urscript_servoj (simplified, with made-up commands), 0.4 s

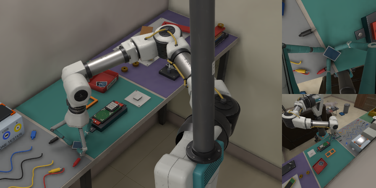R joints 103 43 -106 99 -91 73 28, 555 -130 -18, 7 4 -100, -88 -47 -8, 37, tips 0 -22 165, 24 12 167, -23 12 167. Torso joints 253. Camera -267 786 1248, 40 -66 -63, -85 -53 2
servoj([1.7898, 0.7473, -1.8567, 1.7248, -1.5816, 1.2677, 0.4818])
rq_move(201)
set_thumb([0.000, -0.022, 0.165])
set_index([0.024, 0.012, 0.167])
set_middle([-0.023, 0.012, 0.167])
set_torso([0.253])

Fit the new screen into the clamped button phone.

servoj([1.8377, 0.7886, -1.8274, 1.7482, -1.5394, 1.3176, 0.4206])
rq_move(223)
set_thumb([0.000, -0.022, 0.166])
set_index([0.019, 0.011, 0.166])
set_middle([-0.018, 0.011, 0.165])
